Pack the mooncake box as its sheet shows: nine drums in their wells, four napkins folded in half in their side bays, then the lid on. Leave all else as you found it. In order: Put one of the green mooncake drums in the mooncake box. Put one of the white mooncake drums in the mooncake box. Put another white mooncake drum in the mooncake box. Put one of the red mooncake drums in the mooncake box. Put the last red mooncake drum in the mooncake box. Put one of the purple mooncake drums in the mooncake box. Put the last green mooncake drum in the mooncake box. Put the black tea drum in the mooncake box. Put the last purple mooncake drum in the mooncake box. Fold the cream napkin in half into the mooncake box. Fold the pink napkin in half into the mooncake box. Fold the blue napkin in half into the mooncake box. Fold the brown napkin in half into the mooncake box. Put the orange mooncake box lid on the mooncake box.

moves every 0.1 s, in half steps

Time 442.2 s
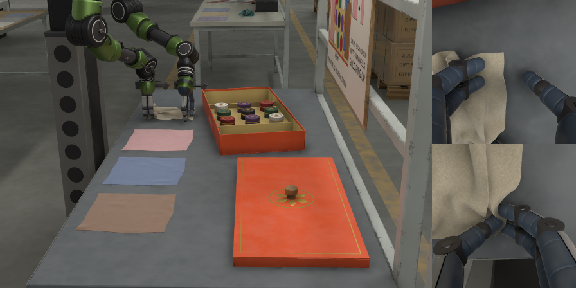C520 R434664793500600500500500400000t500491645i512502647m488502646e399569708 L471664786501600501484501401042t500530645i512471647m488471647e412571851

L500506500
L500506500
L500506500
L500506500
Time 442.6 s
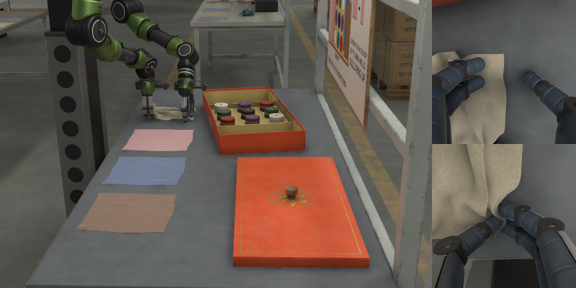C520 R434664793500600500500500400000t500491645i512502647m488502646e399569708 L471664786501600501484501401042t500530645i512471647m488471647e412571850

L500508500
L500506500
L499504502m500501500
Lt500501500i500501500
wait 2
L500496500
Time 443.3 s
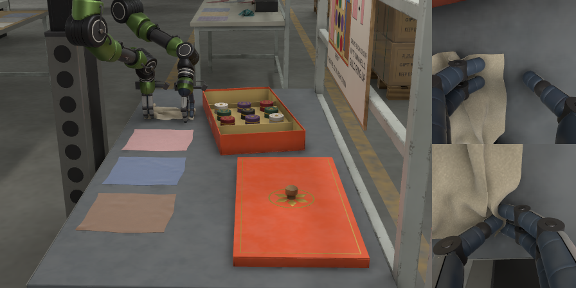C520 R434664793500600500500500400000t500491645i512502647m488502646e399569708 L471665786501600501484501401042t500530645i512471646m488471646e412571850

L500492500
L500484500
L499476502
L499472504
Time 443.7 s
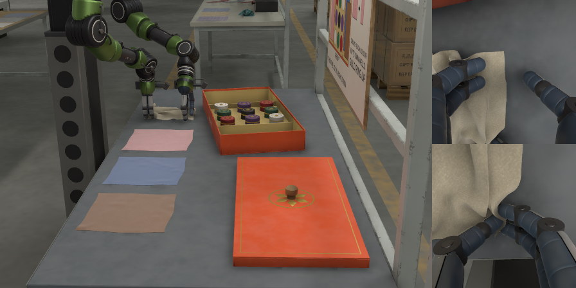C520 R434664793500600500500500400000t500491645i512502647m488502646e399569708 L471662786501600501484501401042t500530645i512471646m488471646e411571851

L501474508
L502482514
L503492520
L503502520
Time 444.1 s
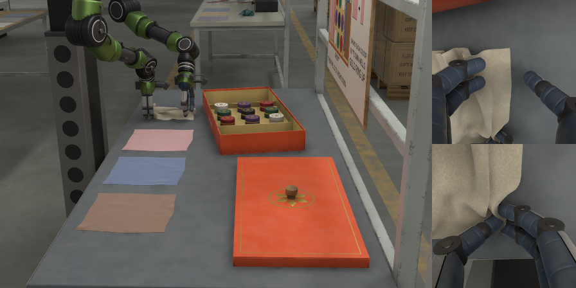C520 R434664793500600500500500400000t500491645i512502647m488502646e399569708 L472659789501600501484501401042t500530645i512471646m488471646e409570852

L501508518
L502514514
L501520508
L500520503
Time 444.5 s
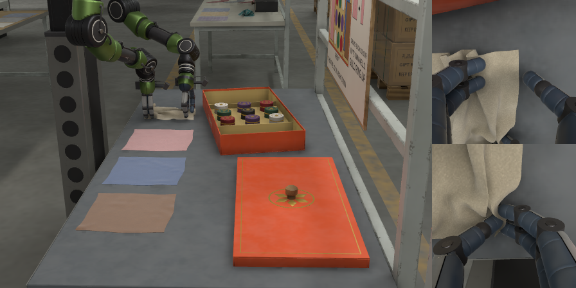C520 R434664793500600500500500400000t500491645i512502647m488502646e399569708 L472662791501600501484501401042t500530645i512471646m488471646e409570851

L500518500
hold
hold
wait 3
L500502500
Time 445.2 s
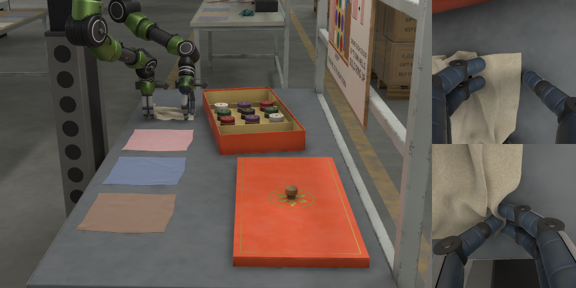C520 R434664793500600500500500400000t500491645i512502647m488502646e399569708 L472663791501600501484501401042t500530645i512471646m488471646e409570851

L500504500
hold
hold
L500502500
L500504500
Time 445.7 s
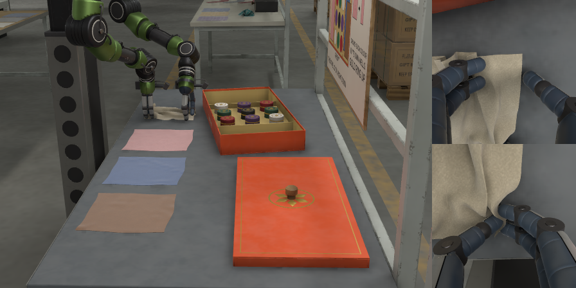C520 R434664793500600500500500400000t500491645i512502647m488502646e399569708 L472664791501600501484501401042t500530645i512471646m488471646e410570851

L500504500
L500506500
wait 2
Lm500499500
hold
Li500499500
Lm500499501
hold
Lt500500501i500500501
hold
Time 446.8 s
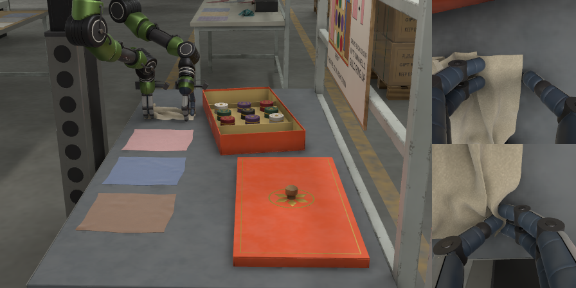C520 R434664793500600500500500400000t500491645i512502647m488502646e399569708 L472664790501600501484501401042t500530646i512471647m488471647e410570850

Lt500496500i500503500m500503500
Lt500495500i500505500m500505500
Lt500494500
Li500505500m500505500
Lt500494500i500505500m500505500
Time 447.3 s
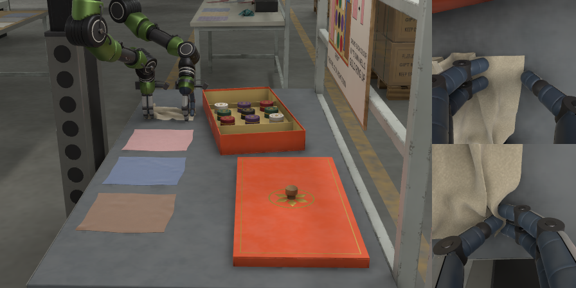C520 R434664793500600500500500400000t500491645i512502647m488502646e399569708 L472664790501600500484500401035t500528646i512475647m488476646e410570850

Lt500494499i500505500m500505500
Lt500493499i500505500m500505500
Lt500493499i500505500m500505500
Li500505500m500505500
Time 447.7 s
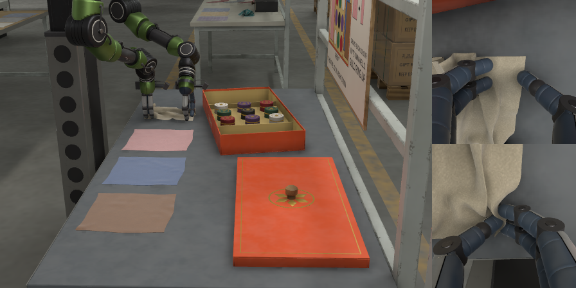C520 R434664793500600500500500400000t500491645i512502647m488502646e399569708 L472664790501600500484500401025t500522645i512480647m488480647e410570850

L499504502t500495500i500505500m500505500
Lt500495500i500505500m500505500
Li500506500m500506500
Lt500495500
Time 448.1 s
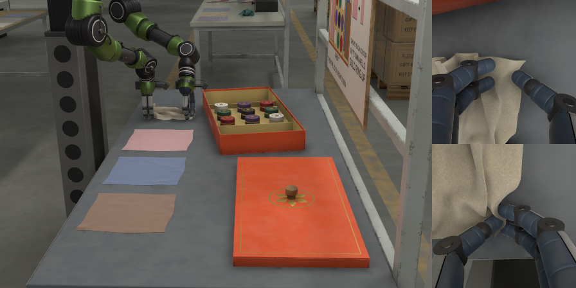C520 R434664793500600500500500400000t500491645i512502647m488502646e399569708 L472664791501600501484501401018t500517645i512482647m488483647e410570850

Lt500495500i500502499m500501499
Lt500495500m500501499
Lt500495500
L498502499t500495500m500501500
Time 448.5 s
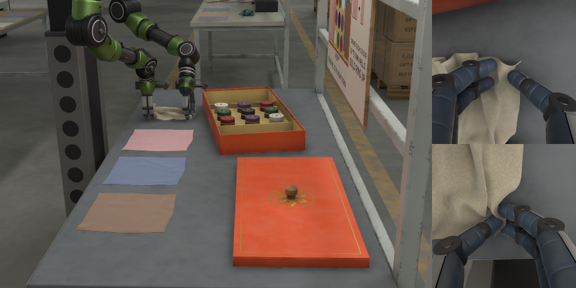C520 R434664793500600500500500400000t500491645i512502647m488502646e399569708 L472664791501600501484501401012t500512646i512484646m488482647e410570850

Lt500495500m500501500
L499504502t500494500
Lt500494500
L499506502t500494499
Lt500493499
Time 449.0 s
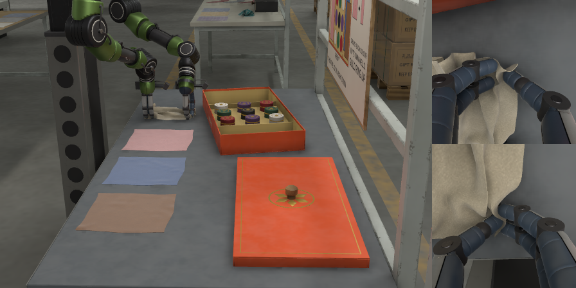C520 R434664793500600500500500400000t500491645i512502647m488502646e399569708 L472664790501600500484500401007t500507646i512484646m488482647e410570850

L499506504t500490495i500507498m500508498
Lt500482489i500514495m500515494
L499504504t500477484i500520492m500521491
Lt500479487
hold
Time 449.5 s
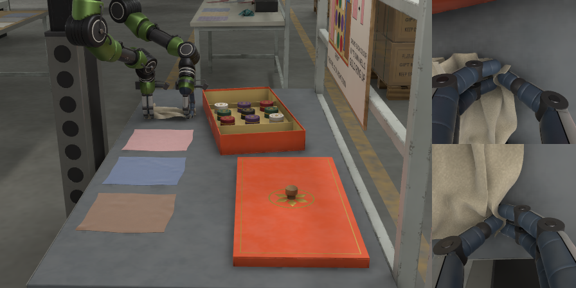C520 R434664793500600500500500400000t500491645i512502647m488502646e399569708 L472665791501600501484501401000t500502644i512488645m488486645e410570850

L497504500i500516493m500518493
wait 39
R498504499 L499502502
R498502499 L499500502
R498496499 L499494502
R500490500 L499488502
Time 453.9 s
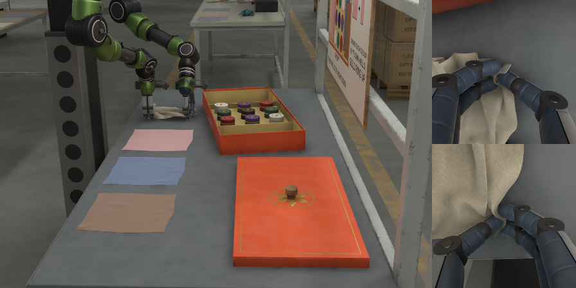C520 R434664793500600500500500400000t500491645i512502647m488502646e399569707 L472665791501600501484501401000t500501644i512488645m488486646e410570850

R499480502 L500480503499498502500
R500472503 L502472504499496502500t500480487
R500464507500502500500 L502462507499494502500
R500458510 L503456510500492500500
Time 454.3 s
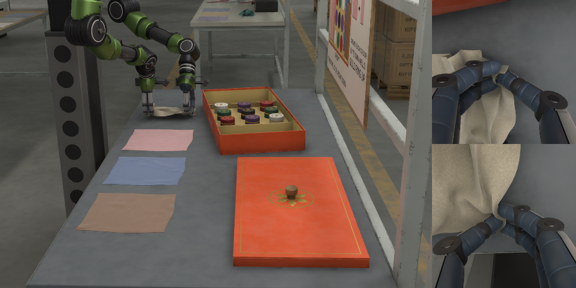C520 R434660793500600500500500400000t500491645i512502647m488502646e399568706 L472661791500600500486500401000t500501644i512488645m488486645e408570851

R502452514500504500500 L506450512500490500500
R502450514500504500500 L507448513500488500500
R503446515 L508444516499488502500
R505444516500504500500 L509442517499488502500
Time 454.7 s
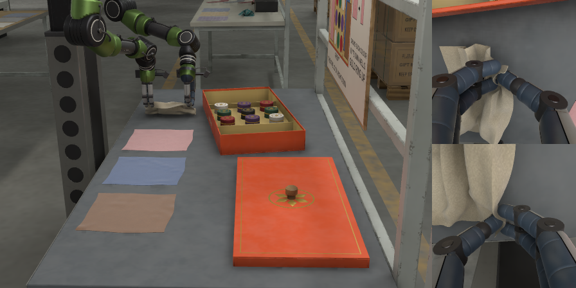C520 R435652796500600500498500400000t500491645i512502647m488502646e399568705 L473652793500600500492500400000t500501644i512488645m488486645e404569852

R507440518 L511438519
R509440517 L511438519500494500500
R509436517 L514436518
R512436517 L514436518
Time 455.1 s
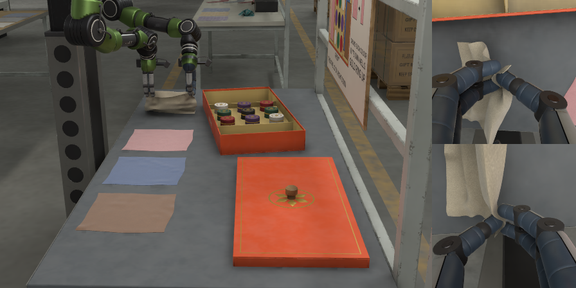C520 R436642798500600500496500400000t500491645i512502647m488502646e399568705 L475642796500600499496499400000t500500643i512488645m488489645e401568852

R512434517 L515434519
R512434517 L514434521
R512434517 L513434520
R514434518 L513434520
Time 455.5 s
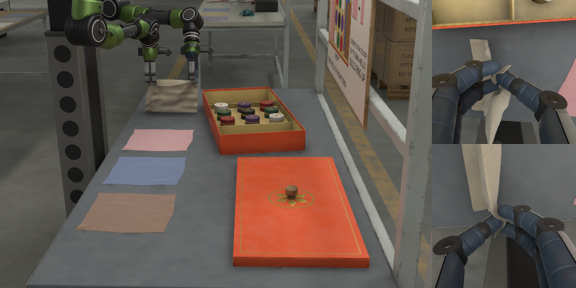C520 R438632801500600500496500400000t500491645i512502647m488502646e399568707 L478632799500600499496499400000t500500643i512488645m488489645e399568851

R514434518 L514434518
R512434517 L515434519
R512434517 L515434519
R512434517 L514434518
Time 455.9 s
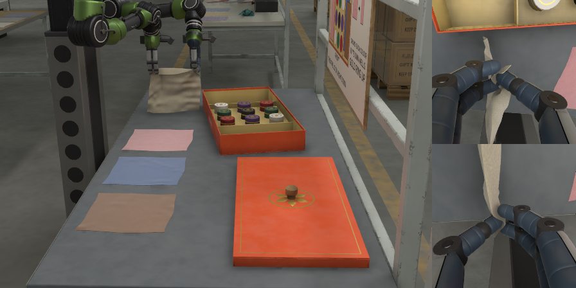C520 R441621804500600500496500400000t500491645i512502647m488502646e400569710 L480621802500600499496499400000t500500643i512488645m488489645e400568849

R512434517 L514436518
R512438517 L512438517
R511444516 L511446516
R509454512 L509454515
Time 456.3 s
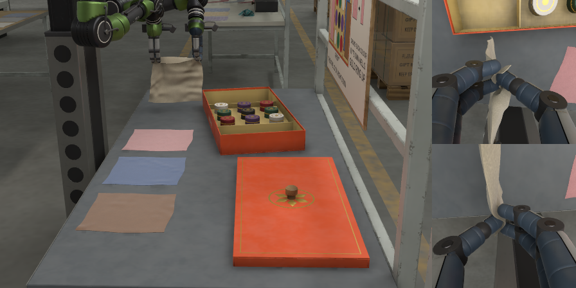C520 R443611807500600500496500400000t500491645i512502647m488502646e402570714 L482611805500600499496499400000t500500643i512488645m488489645e401569847

R505466509 L507466510
R504478505 L505476506
R500488503
R500494500
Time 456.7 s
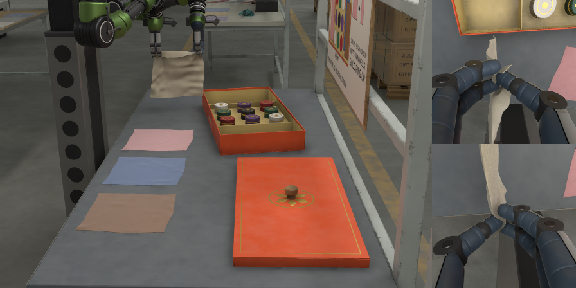C520 R444607808500600500496500400000t500491645i512502647m488502646e404571716 L484607807500600499496499400000t500500643i512488645m488489645e403569846

hold
hold
hold
hold
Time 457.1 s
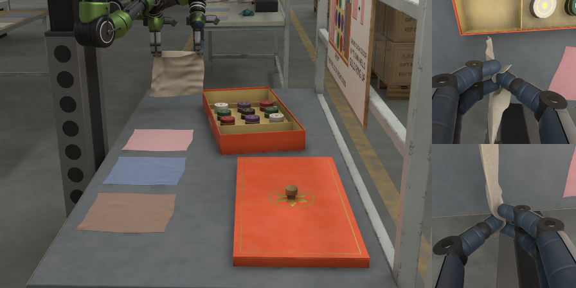C520 R444606808500600500496500400000t500491645i512502647m488502646e404571717 L484606807500600499496499400000t500500643i512488645m488489645e403569846

hold
hold
hold
hold
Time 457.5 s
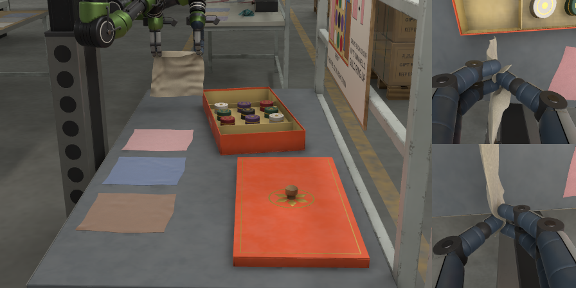C520 R444606808500600500496500400000t500491645i512502647m488502646e404571717 L484606807500600499496499400000t500500643i512488645m488489645e403569846

hold
hold
hold
hold
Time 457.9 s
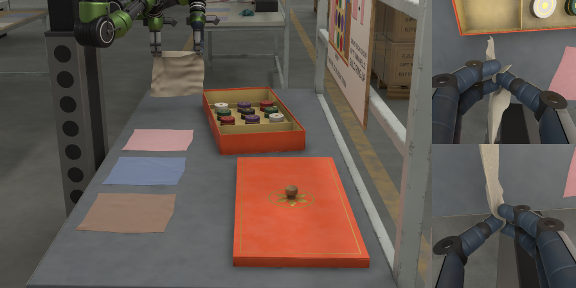C520 R444606808500600500496500400000t500491645i512502647m488502646e404571717 L484606807500600499496499400000t500500643i512488645m488489645e403569846

hold
hold
hold
hold
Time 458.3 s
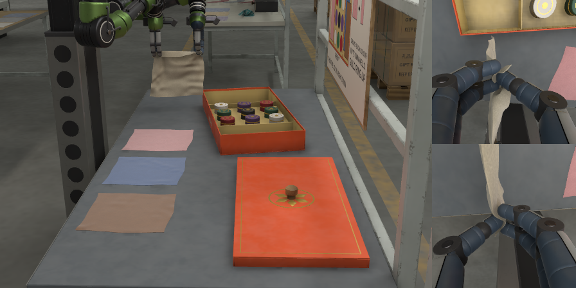C520 R444606808500600500496500400000t500491645i512502647m488502646e404571717 L484606807500600499496499400000t500500643i512488645m488489645e403569846

hold
hold
R500496500 L500496500
R503492500 L503492500
R507484500 L507484500
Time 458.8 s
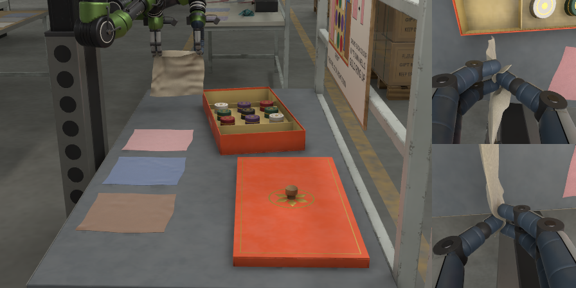C520 R444606808500600500496500400000t500491645i512502647m488502646e404571717 L484606807500600499496499400000t500500643i512488645m488489645e403569846

R513478500 L513478500500498500500
R520470500500498500500 L520470500
R528466499 L527466501503496500500
R540464501500496500500 L539464502
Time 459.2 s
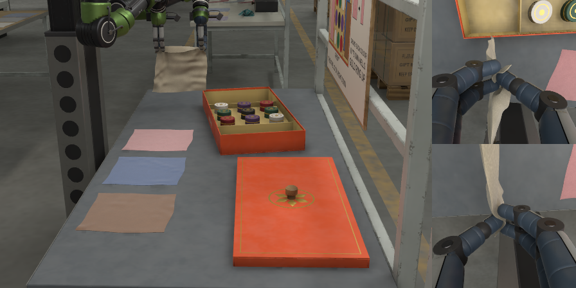C520 R448601808500600500497500400000t500491645i512502647m488502646e405571719 L487601807500600500497500400000t500500643i512488645m488489645e407570845

R551466499500496497500 L548466504503496500500
R561470499498494499500 L560470504500494500500
R570476498498494499500 L569478505500494500500
R578484497500494500500 L579486505500494500500
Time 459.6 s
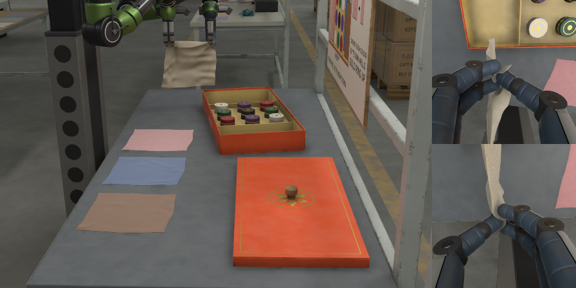C520 R458597808500600500500500400000t500491645i512502647m488502646e408572726 L497597808500600500500500400000t500500643i512488645m488489645e417572842

R585490495500494500500 L584492506500494500500
R589494496500494500500 L589494506500492500500
R592498495498492499500 L590496504501492498500
R592498495500492497500 L592498505501492498500
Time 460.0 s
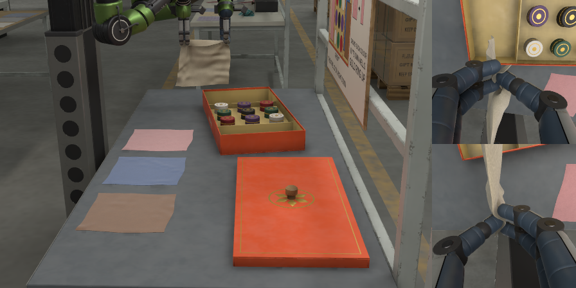C520 R473596807500600500504500400000t500491645i512502647m488502646e414572734 L512596809499600500504500400000t500500643i512488645m488489645e430572839

R592498495501492498500 L589498506501494498500
R589498496500494500500 L589498506501494498500
R589500496500494500500 L588500504501494498500
R585504495498494499500 L585504505500494500500
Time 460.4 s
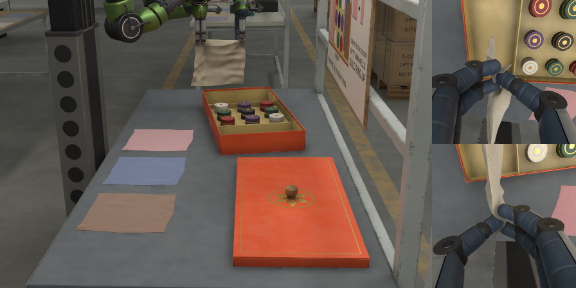C520 R487596807500600500508500400000t500491645i512501647m488502646e423571740 L527596810499600501508501400000t500500643i512488645m488489645e443571837

R578508494501494498500 L578508504498494499500
R569514495 L569514502
R559520495501496498500 L560520501500496497500
R546528495 L546528500
